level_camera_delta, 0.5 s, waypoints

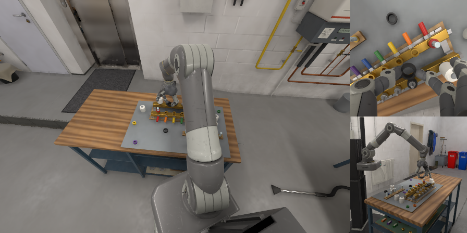R -39 692 694, 0 100 -2, -77 1 64, 28, tips 0 -27 175, 30 95 177, 0 24 177, -30 95 176. Base. Head -22 51. Camera 861, 0 77 63, 100 0 0

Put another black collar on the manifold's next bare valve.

R601532569499493499486t500517494i500500500m500474490r500500500 B500500500
